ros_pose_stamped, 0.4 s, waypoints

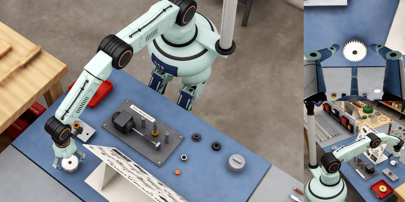R 667 -37 48, 1 1 -100, 51 86 1, 82, tips 0 -49 146, 42 24 146, -43 25 146. Base. Camera 1095 720 1711, -43 -33 -84, -60 80 0
pose: {position: {x: 0.6673, y: -0.0374, z: 0.0480}, orientation: {x: 0.265, y: 0.964, z: 0.004, w: 0.003}}
gripper: {position: 0.0817}
thumb: {thumb_x: 0.0000, thumb_y: -0.0489, thumb_z: 0.1461}
index: {index_x: 0.0420, index_y: 0.0240, index_z: 0.1463}
middle: {middle_x: -0.0426, middle_y: 0.0247, middle_z: 0.1464}
base: {forward: 0.0000, left: 0.0000, turn_left: 0.000}

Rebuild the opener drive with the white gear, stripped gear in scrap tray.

pose: {position: {x: 0.6678, y: -0.0368, z: 0.0341}, orientation: {x: 0.268, y: 0.963, z: 0.004, w: 0.004}}
gripper: {position: 0.0757}
thumb: {thumb_x: 0.0000, thumb_y: -0.0429, thumb_z: 0.1461}
index: {index_x: 0.0370, index_y: 0.0210, index_z: 0.1463}
middle: {middle_x: -0.0376, middle_y: 0.0217, middle_z: 0.1464}
base: {forward: -0.0006, left: -0.0003, turn_left: 0.000}
